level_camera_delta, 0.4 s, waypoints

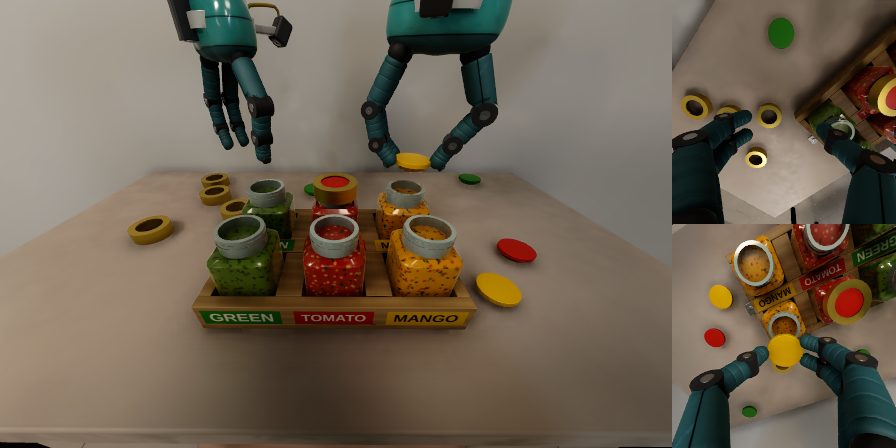R 86 76 245, 0 100 1, -93 -1 36, 33, tips 0 -25 145, 12 25 146, -12 25 146. L -117 80 302, 0 100 -1, 66 -1 -75, 71, tips 0 45 145, 12 -43 146, -12 -43 147. Base. Head 0 35. Camera 194, 0 57 82, 100 0 0

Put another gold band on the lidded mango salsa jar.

R498500500500501500485t500507498i500494498m500494499 L425521547501424500501t500501500i500500500m500500500
